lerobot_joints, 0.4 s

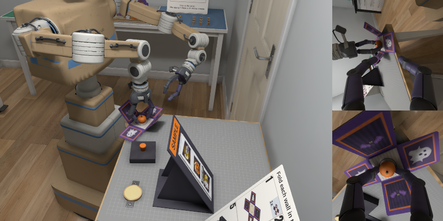R joints 103 15 -112 98 -70 8 114, 390 -151 28, 0 0 -100, 53 85 0, 33, tips 0 -26 146, 0 24 146. L joints 77 9 -82 40 -69 45 14, 440 7 65, -27 -83 -50, 16 47 -87, 48, tips 0 32 146, 0 -32 147. Torso joints 444. Base. Camera 818 -936 727, -30 74 -59, 92 39 1
{"right_j1.pos": 103.1, "right_j2.pos": 14.8, "right_j3.pos": -112.0, "right_j4.pos": 97.8, "right_j5.pos": -69.5, "right_j6.pos": 7.8, "right_j7.pos": 114.4, "right_grip.pos": 26, "right_thumb_x.pos": 0.0, "right_thumb_y.pos": -25.7, "right_thumb_z.pos": 145.8, "right_index_x.pos": 0.0, "right_index_y.pos": 23.8, "right_index_z.pos": 146.2, "left_j1.pos": 77.2, "left_j2.pos": 9.1, "left_j3.pos": -81.5, "left_j4.pos": 39.7, "left_j5.pos": -69.4, "left_j6.pos": 45.2, "left_j7.pos": 14.2, "left_grip.pos": 38, "left_thumb_x.pos": 0.0, "left_thumb_y.pos": 32.5, "left_thumb_z.pos": 145.8, "left_index_x.pos": 0.0, "left_index_y.pos": -31.8, "left_index_z.pos": 146.8, "t1.pos": 444.1, "forward.pos": 0.0, "left.pos": 0.0, "turn_left.pos": 0.0}

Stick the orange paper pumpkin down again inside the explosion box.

{"right_j1.pos": 101.5, "right_j2.pos": 14.4, "right_j3.pos": -111.5, "right_j4.pos": 96.6, "right_j5.pos": -69.9, "right_j6.pos": 6.7, "right_j7.pos": 126.4, "right_grip.pos": 14, "right_thumb_x.pos": 0.0, "right_thumb_y.pos": -17.2, "right_thumb_z.pos": 143.6, "right_index_x.pos": 0.0, "right_index_y.pos": 11.1, "right_index_z.pos": 142.4, "left_j1.pos": 77.2, "left_j2.pos": 9.1, "left_j3.pos": -81.6, "left_j4.pos": 39.6, "left_j5.pos": -69.3, "left_j6.pos": 45.3, "left_j7.pos": 14.1, "left_grip.pos": 38, "left_thumb_x.pos": 0.0, "left_thumb_y.pos": 32.5, "left_thumb_z.pos": 146.5, "left_index_x.pos": 0.0, "left_index_y.pos": -31.9, "left_index_z.pos": 146.8, "t1.pos": 444.4, "forward.pos": 0.0, "left.pos": 0.0, "turn_left.pos": 0.0}
